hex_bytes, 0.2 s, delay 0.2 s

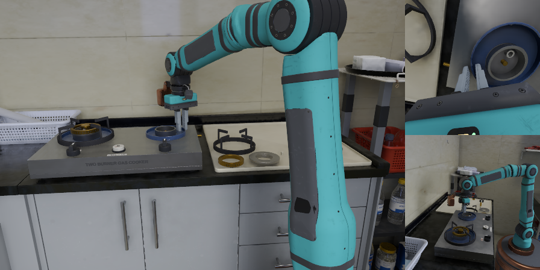R -80 317 1100, 0 100 0, -81 0 -58, 15. Camera 402, 0 30 95, 100 2 0

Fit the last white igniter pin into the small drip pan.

95D6A26D280280488EDC4
